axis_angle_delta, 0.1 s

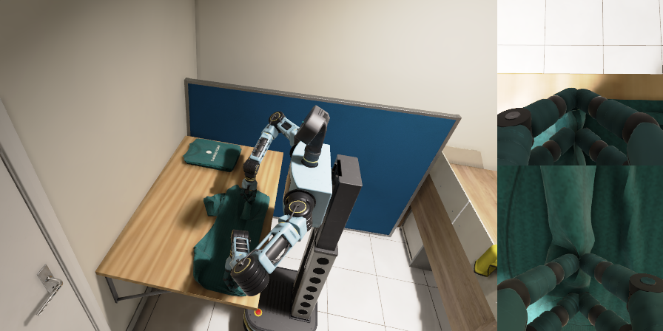R 309 -220 61, 0 0 -100, 100 0 0, 0, tips 18 -8 132, 19 7 133, -19 3 132, -19 -6 132. L 278 316 56, 0 42 -91, 100 -1 0, 0, tips 18 2 131, 19 -7 133, -19 -12 131, -19 3 131. Base. Camera 179 992 1259, 9 -78 -62, -98 -18 8

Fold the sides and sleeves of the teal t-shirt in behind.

right position: 0.8 0.3 0.2; rotation: 0.00 0.03 1.00 1.8; thumb: 0.0 3.3 -2.3; index: 0.0 -4.5 -3.9; middle: 0.0 -4.3 -4.0; ring: 0.0 4.2 -3.7
left position: 0.3 0.3 -0.1; gripper: 0.0; thumb: 0.0 -3.0 -2.2; index: 0.0 4.4 -3.9; middle: 0.0 4.2 -3.3; ring: 0.0 -3.9 -3.5
base: 0.0 0.0 0.0
